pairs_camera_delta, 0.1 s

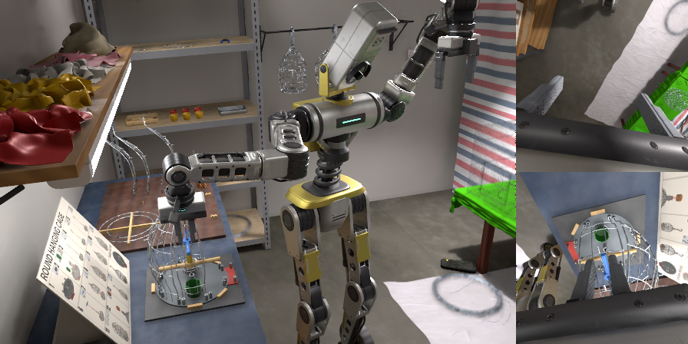R -184 166 1118, 1 83 56, -97 14 -18, 21. L 540 -250 1200, 6 92 38, 88 -23 41, 110. Base. Camera 791, -6 -92 -38

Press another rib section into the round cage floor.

R: position x=+1 y=+7 z=+3 rotation rx=+0.2 ry=+0.2 rz=+0.5 grip=-21 | L: position x=+0 y=+0 z=+0 | base forward=+0 left=+0 turn_left=+0.0
